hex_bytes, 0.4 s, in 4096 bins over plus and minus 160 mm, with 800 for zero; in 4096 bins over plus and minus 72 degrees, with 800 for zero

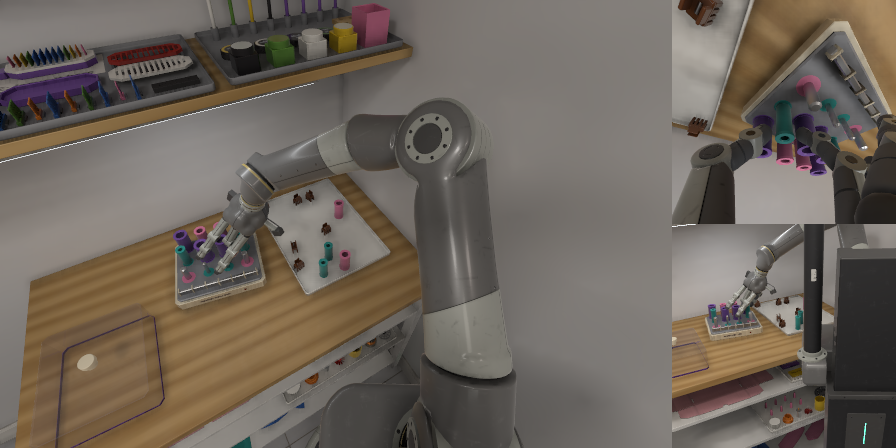R -271 679 552, -40 90 16, -49 -6 -87, 31, tips 0 -28 176, 30 120 161, 0 26 178, -30 120 161. Base. Camera 778, 0 75 66, 100 0 0

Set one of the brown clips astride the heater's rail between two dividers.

8157DF6C47D586A772D168008297F48008127F38007E17F38008117F3800800800
